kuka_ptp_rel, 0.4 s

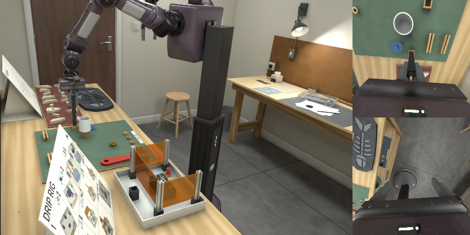R joints 135 31 -128 98 -73 35 149, 504 -182 393, 0 0 -100, 0 -100 0, 110. L joints -34 120 -18 98 -33 18 86, 359 537 149, 0 0 -100, 44 90 0, 18. Torso joints 892. Base. Camera -758 1318 655, 51 -77 -39, -81 -58 8

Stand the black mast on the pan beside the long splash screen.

R: PTP_REL {A1 0.05, A2 0.12, A3 -0.01, A4 0.12, A5 0.00, A6 -0.04, A7 0.01}
L: PTP_REL {A1 3.87, A2 1.10, A3 -2.16, A4 1.54, A5 -1.04, A6 0.86, A7 0.12}
L: GRIP(0.1)
